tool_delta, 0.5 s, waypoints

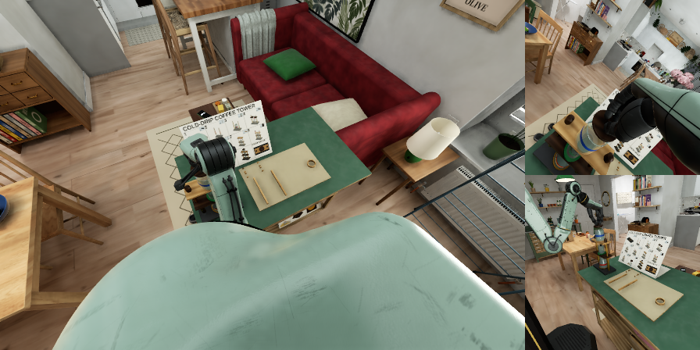R -210 565 368, -8 99 12, -59 -15 79, 7, tips 20 44 148, 31 69 150, 8 71 149, -14 52 68. Camera 953, 0 86 50, 100 0 0

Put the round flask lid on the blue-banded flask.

R500498512501500500493t500510497i499496499m500495498r500500500
